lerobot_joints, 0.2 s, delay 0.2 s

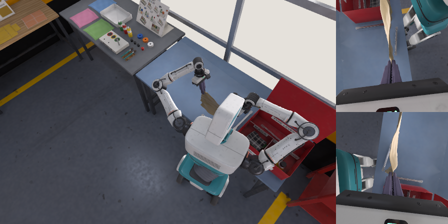R joints 129 27 -96 115 -55 73 9, 327 -2 271, 6 25 -97, 97 -23 0, 2. L joints 103 61 -73 105 118 -107 -51, 388 253 271, -6 -25 -97, -97 23 0, 2. Torso joints 338. Base. Camera -399 -61 1489, 37 32 -87, 54 -84 -8
{"right_j1.pos": 129.4, "right_j2.pos": 27.0, "right_j3.pos": -95.6, "right_j4.pos": 114.8, "right_j5.pos": -55.0, "right_j6.pos": 72.8, "right_j7.pos": 8.7, "right_grip.pos": 1, "left_j1.pos": 103.2, "left_j2.pos": 61.4, "left_j3.pos": -72.9, "left_j4.pos": 105.0, "left_j5.pos": 117.7, "left_j6.pos": -106.7, "left_j7.pos": -50.7, "left_grip.pos": 2, "t1.pos": 338.4, "forward.pos": 0.0, "left.pos": 0.0, "turn_left.pos": 0.0}

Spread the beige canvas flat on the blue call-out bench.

{"right_j1.pos": 126.2, "right_j2.pos": 27.2, "right_j3.pos": -98.2, "right_j4.pos": 114.4, "right_j5.pos": -58.7, "right_j6.pos": 70.9, "right_j7.pos": 6.9, "right_grip.pos": 0, "left_j1.pos": 99.9, "left_j2.pos": 60.2, "left_j3.pos": -74.1, "left_j4.pos": 102.9, "left_j5.pos": 114.3, "left_j6.pos": -104.2, "left_j7.pos": -53.6, "left_grip.pos": 0, "t1.pos": 338.4, "forward.pos": 0.0, "left.pos": 0.0, "turn_left.pos": 0.0}
